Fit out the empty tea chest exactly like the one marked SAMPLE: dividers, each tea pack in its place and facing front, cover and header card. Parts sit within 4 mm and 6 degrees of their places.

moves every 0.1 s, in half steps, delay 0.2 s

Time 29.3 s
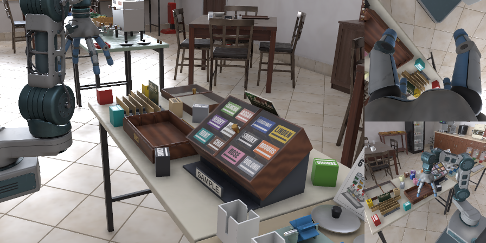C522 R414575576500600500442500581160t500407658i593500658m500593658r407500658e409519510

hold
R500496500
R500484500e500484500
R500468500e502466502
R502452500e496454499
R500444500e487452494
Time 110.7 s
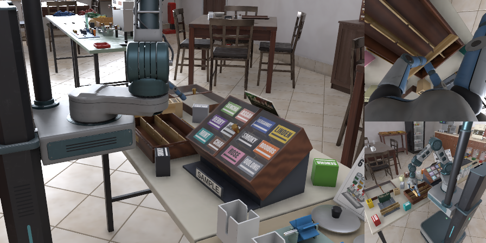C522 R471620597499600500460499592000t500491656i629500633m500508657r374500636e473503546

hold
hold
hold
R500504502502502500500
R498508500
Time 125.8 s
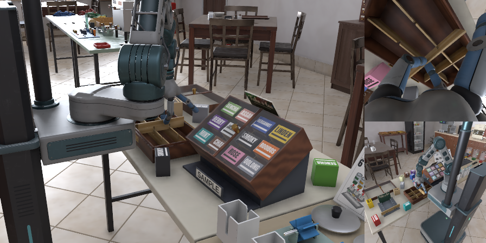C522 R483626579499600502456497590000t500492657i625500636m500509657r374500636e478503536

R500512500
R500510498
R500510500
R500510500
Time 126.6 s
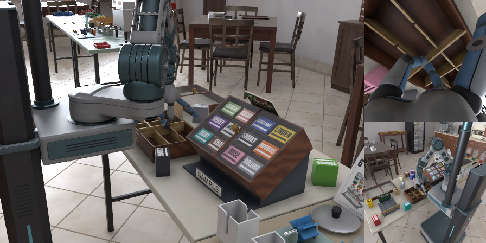C522 R483631579499600502456498590000t500492657i625500636m500509657r374500636e478505539

R500510500
R500510500
R500508500
hold
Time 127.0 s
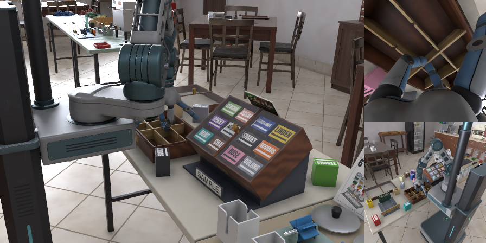C522 R483633579499600502456497590000t500492657i625500636m500509657r374500636e479506541

hold
Rt500495500i501500499m500503500
Rt500493499m500505500
Rt500493499m500505500
Rt500492500m500505500
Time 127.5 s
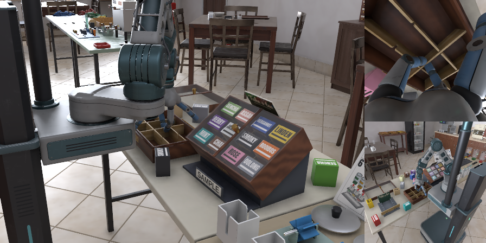C522 R483634579499600502456497590000t500492657i625500636m500509657r374500636e479507542

Rt500496501m500504500
Rt500499501
Rt500502501m500501500
hold
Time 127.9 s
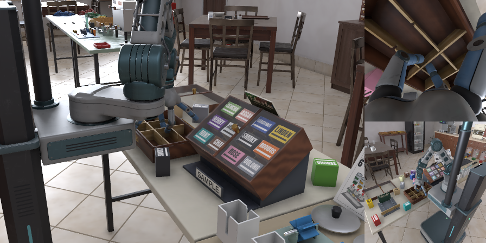C522 R483634579499600502456497590013t500483656i626500636m500515657r374500636e479507542

hold
hold
R500480500
R497460505500502500500
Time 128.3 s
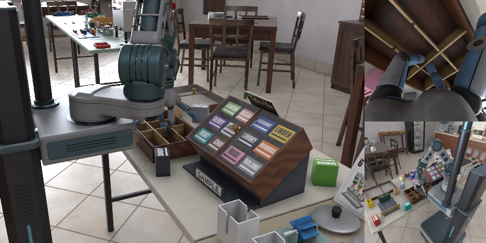C522 R483634579499600502456497590013t500484657i626500636m500516657r374500636e479507542

R484444523500516500500
R469442551500530500500
R451464576498546500500
R440490595498556502500
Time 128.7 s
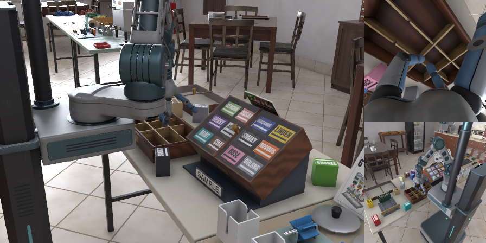C522 R481627581499600503461497592013t500484657i626500636m500516657r374500636e477503538

R435502602498560502500
R434502602498562500500e473532574
R434502602498562500500e471538575
R435502602498562502500
